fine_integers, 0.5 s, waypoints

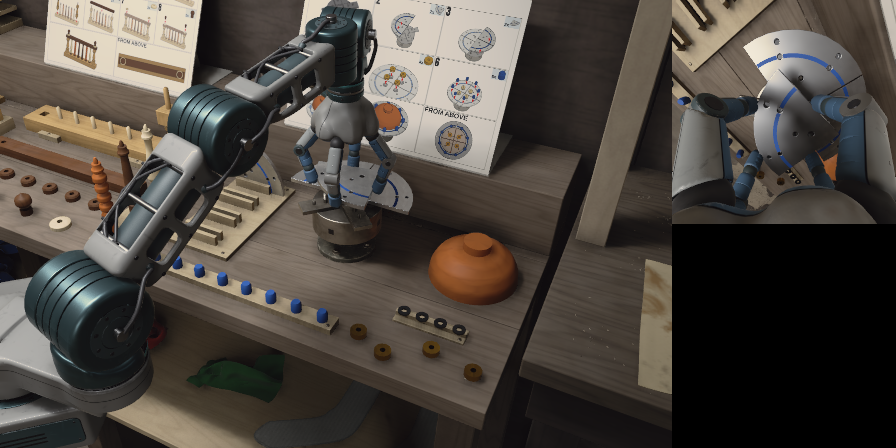R 593 189 151, 0 0 -100, 85 -53 0, 95, tips 0 -56 156, 59 0 157, 0 58 157, -56 0 157. Base. Camera 306 -744 786, 22 77 -60, 96 -28 0
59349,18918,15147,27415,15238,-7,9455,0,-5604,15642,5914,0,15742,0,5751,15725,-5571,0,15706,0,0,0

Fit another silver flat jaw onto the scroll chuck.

59933,15410,15436,19389,24725,-10,7983,0,-3060,15117,1557,0,14548,0,1480,14520,-1646,0,14539,12,2,-5
